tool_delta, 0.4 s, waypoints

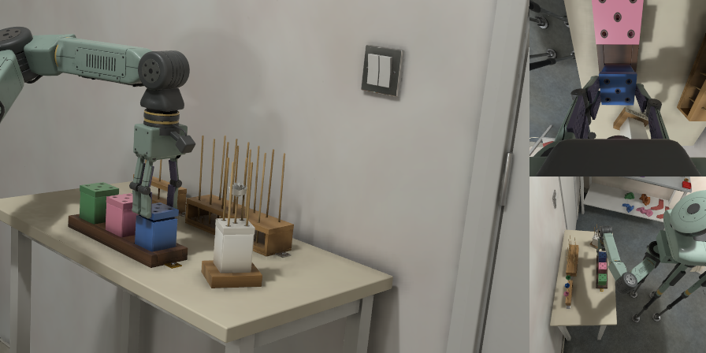R -164 417 1461, 0 100 0, 72 -1 70, 55. Base. Camera 520, 2 23 97, 100 -8 0

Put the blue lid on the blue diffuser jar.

R500500505500500500492 B500500500
